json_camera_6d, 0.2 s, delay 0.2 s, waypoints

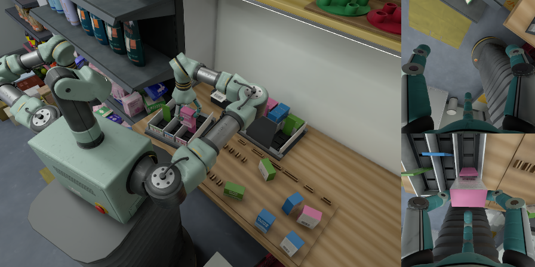R -65 -81 1065, 0 66 75, 49 66 -57, 55, tips 0 -40 146, 34 22 147, -23 13 144. L -509 -152 1091, 0 66 75, 97 -17 15, 142, tips 0 82 147, 71 -41 147, -71 -41 147. Base. Camera 929, 1 -66 -75
{"right": {"position": [-0.065, -0.081, 1.065], "rotation": [0.873, -0.365, 0.323, 0.487, 0.660, -0.572], "gripper": 0.055, "thumb": [0.000, -0.040, 0.146], "index": [0.034, 0.022, 0.147], "middle": [-0.023, 0.013, 0.144]}, "left": {"position": [-0.509, -0.152, 1.091], "rotation": [-0.224, -0.735, 0.640, 0.975, -0.166, 0.150], "gripper": 0.142, "thumb": [0.000, 0.082, 0.147], "index": [0.071, -0.041, 0.147], "middle": [-0.071, -0.041, 0.147]}, "base": [0.000, 0.000, 0.000]}

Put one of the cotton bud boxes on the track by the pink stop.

{"right": {"position": [-0.066, -0.061, 1.088], "rotation": [0.874, -0.364, 0.322, 0.486, 0.662, -0.570], "gripper": 0.040, "thumb": [0.000, -0.030, 0.145], "index": [0.027, 0.008, 0.144], "middle": [-0.023, 0.013, 0.144]}, "left": {"position": [-0.509, -0.151, 1.090], "rotation": [-0.222, -0.739, 0.636, 0.975, -0.166, 0.148], "gripper": 0.142, "thumb": [0.000, 0.082, 0.147], "index": [0.071, -0.041, 0.147], "middle": [-0.071, -0.041, 0.147]}, "base": [0.000, 0.000, 0.000]}
